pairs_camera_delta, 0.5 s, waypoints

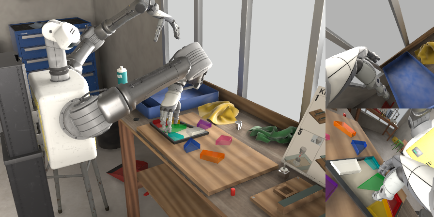R 40 75 1468, 1 93 36, -47 32 -83, 67, tips 12 9 134, 26 92 136, 7 93 135, -11 43 71. L 22 -358 1744, 4 92 39, -90 20 -39, 104, tips 9 10 133, 25 -112 135, 6 -113 135, -11 -113 131. Camera 688, -4 -92 -39

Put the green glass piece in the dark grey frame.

R: position x=+0 y=+0 z=+0 rotation rx=+0.3 ry=+0.0 rz=-0.2 grip=-13 thumb thumb_x=+2 thumb_y=+7 thumb_z=+0 index index_x=+0 index_y=-7 index_z=+0 middle middle_x=+0 middle_y=-8 middle_z=+0 ring ring_x=+0 ring_y=+0 ring_z=+0 | L: position x=+0 y=+0 z=+0 rotation rx=+0.1 ry=+0.0 rz=+0.0
